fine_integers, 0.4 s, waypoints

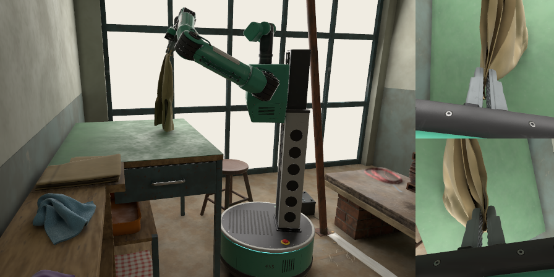R 615 -137 1278, 31 44 -84, 87 23 44, 8. L 573 0 1272, 48 -23 -85, -87 -23 -43, 6. Base. Camera 203 1714 1225, 9 -97 -25, -100 -10 1
61478,-13693,127816,17298,24625,8769,763,57254,8,127208,-22165,18564,-8048,570,0,0,0

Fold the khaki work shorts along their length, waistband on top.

62822,-13396,127307,17318,24508,8835,553,58649,363,126647,-22070,18523,-8136,354,-21,22,-5
